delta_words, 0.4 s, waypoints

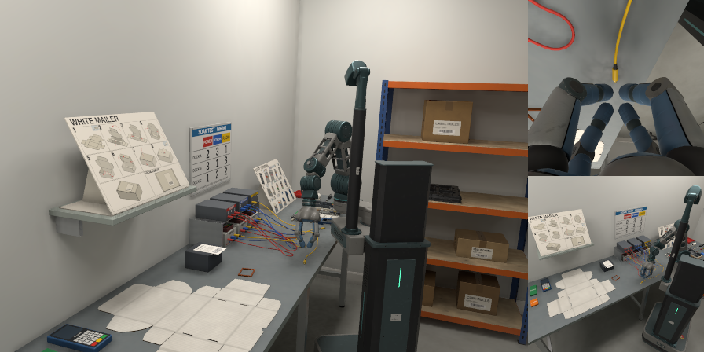R 200 648 1780, -6 94 -34, 59 -24 -77, 18, tips 0 -18 157, 19 0 157, 0 19 158, -18 0 158. Base. Camera 731, 1 20 98, 100 -3 0

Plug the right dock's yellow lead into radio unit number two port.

R right 1 down 67 away 14 tipaway 15 cw 1 tipright 3 open 1t500499500i500500500m500500500r500500500 B500500500
